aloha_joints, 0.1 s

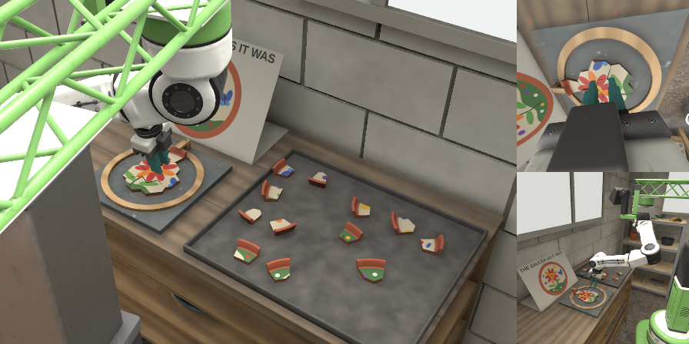R joints -105 73 115 110 -63 -62 85, 613 245 941, 20 -2 -98, -97 13 -20, 22. Torso joints 593. Base. Camera -504 -438 1970, 72 28 -63, 36 -93 1
[-1.839, 1.271, 2.007, 1.925, -1.097, -1.087, 1.476, 0.23, 0.593, 0.000, 0.000, 0.000]

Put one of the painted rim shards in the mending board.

[-1.788, 1.152, 1.970, 2.071, -0.882, -1.259, 0.983, 0.23, 0.593, 0.000, 0.000, 0.000]
